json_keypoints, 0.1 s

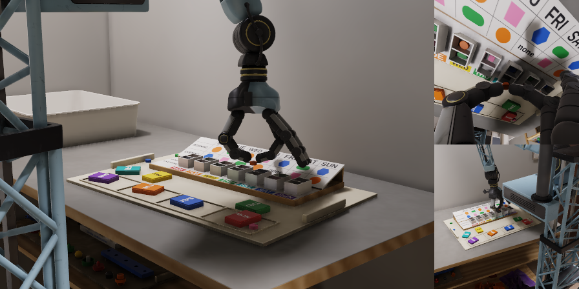R 580 -36 872, -13 -11 -98, 39 -92 5, 8, tips 0 -18 158, 30 111 168, 0 14 160, -30 111 168. Camera -504 -773 1199, 77 60 -22, 61 -79 0
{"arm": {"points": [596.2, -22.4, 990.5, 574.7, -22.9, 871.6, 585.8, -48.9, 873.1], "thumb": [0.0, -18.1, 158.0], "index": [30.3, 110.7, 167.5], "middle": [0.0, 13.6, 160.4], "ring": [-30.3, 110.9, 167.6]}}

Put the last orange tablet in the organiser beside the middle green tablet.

{"arm": {"points": [603.1, 11.2, 982.4, 582.1, 11.6, 863.8, 586.6, -7.9, 864.6], "thumb": [0.0, -16.3, 157.4], "index": [30.3, 110.4, 167.7], "middle": [0.0, 10.2, 158.5], "ring": [-30.3, 110.7, 167.8]}}
